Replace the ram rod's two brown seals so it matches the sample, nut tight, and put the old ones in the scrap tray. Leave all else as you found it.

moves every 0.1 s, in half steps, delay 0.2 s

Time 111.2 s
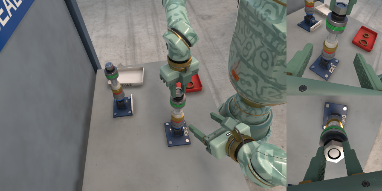C550 R513629357499600500597501525029e522569428 L528631329456542580588500548072e617585264

R500498498500612496500
R500498498500612496500e508482497
R500498498500614496500e504492498
R500498498500614496500e500502500
R500498498498614498500e496508502
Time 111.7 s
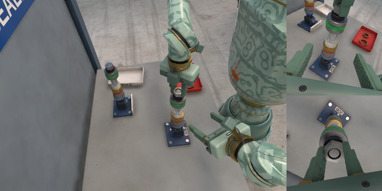C550 R513629357499600500567501425029e525562427 L528631329456542580588500548072e617585264

R500498498498614498500e498502500
R500498498498616498500e502492496
R500498498498614498500
R500498498498614498500
R500498498498588498500
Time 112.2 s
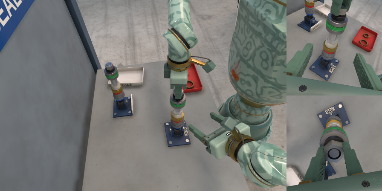C550 R513629357499600501465500406029e526560426 L528631329456542580588500548072e617585264

R500498498498540498500
hold
hold
R500498498498500498517
hold
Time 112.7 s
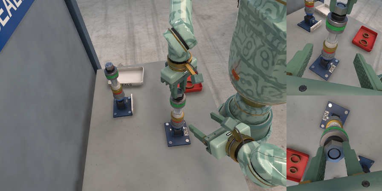C550 R513629357499600501423500436029e528557425 L528631329456542580588500548072e617585264

hold
hold
hold
hold
hold
hold
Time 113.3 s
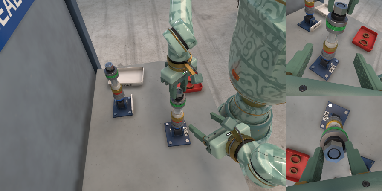C550 R513629356500600500423500436046e528557425 L528631329456542580588500548072e617585264

R502498500500490500500
R502500500500450502500
R500500502500408502500
R500500502500390500500
R500500502500388500500
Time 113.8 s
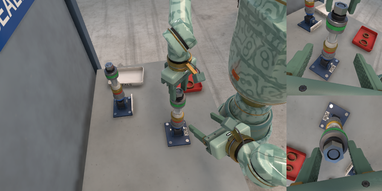C550 R513629356500600500442500418046e526560426 L528631329456542580588500548072e617585264

R500500500498386502500
R502498500498386502500
R502498502500388502500
R500500502500386500500
R500500502500388500500
